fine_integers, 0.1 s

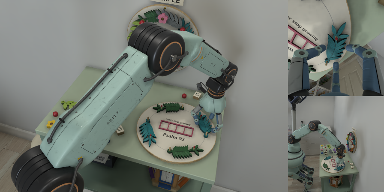R 484 -326 39, 0 -1 -100, 23 -97 1, 61, tips 0 -38 146, 33 19 146, -33 19 146. Base. Camera -280 -272 812, 72 19 -67, 29 -96 4
48402,-32581,3861,31149,3602,-14,6081,0,-3846,14647,3329,1873,14617,-3348,1912,14644,0,0,0

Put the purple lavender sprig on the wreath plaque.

48517,-29535,6161,30796,5900,-7,6145,0,-3826,14657,3317,1863,14615,-3306,1876,14640,-15,7,-1
